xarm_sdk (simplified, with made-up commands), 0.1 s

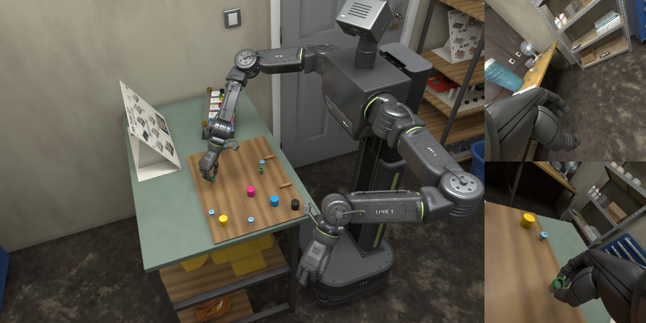R 600 -109 73, 0 0 -100, 85 52 0, 11, tips 12 26 105, 21 52 106, 5 47 105, -8 33 50, -18 33 45. L 472 488 230, 0 0 -100, -82 -57 0, 39, tips 13 -13 105, 20 -65 106, 6 -65 105, -9 -34 56, -18 -33 50. Base. Camera 732 930 1127, -18 -70 -69, -95 31 -7
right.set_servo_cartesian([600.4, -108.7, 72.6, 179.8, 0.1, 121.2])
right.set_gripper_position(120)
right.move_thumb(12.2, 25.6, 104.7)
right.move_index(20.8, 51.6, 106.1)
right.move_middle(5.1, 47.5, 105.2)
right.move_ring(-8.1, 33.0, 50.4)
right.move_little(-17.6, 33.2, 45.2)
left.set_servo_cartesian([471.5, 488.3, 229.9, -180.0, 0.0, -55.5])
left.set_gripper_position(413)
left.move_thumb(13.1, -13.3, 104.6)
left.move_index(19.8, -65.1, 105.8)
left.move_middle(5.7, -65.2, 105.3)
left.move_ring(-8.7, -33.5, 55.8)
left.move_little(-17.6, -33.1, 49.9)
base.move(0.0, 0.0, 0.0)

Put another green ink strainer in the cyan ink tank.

right.set_servo_cartesian([574.5, -176.6, 94.1, 179.9, 0.1, 123.8])
right.set_gripper_position(0)
right.move_thumb(14.3, 40.6, 99.7)
right.move_index(18.8, 41.6, 102.1)
right.move_middle(5.1, 42.5, 102.2)
right.move_ring(-8.1, 34.0, 48.4)
right.move_little(-17.3, 33.1, 43.7)
left.set_servo_cartesian([471.5, 487.9, 230.3, -179.9, 0.1, -55.5])
left.set_gripper_position(416)
left.move_thumb(13.2, -13.4, 104.6)
left.move_index(19.8, -64.9, 105.8)
left.move_middle(5.8, -65.9, 105.4)
left.move_ring(-8.7, -33.4, 55.7)
left.move_little(-18.0, -33.2, 49.2)
base.move(-0.1, 0.0, 0.0)
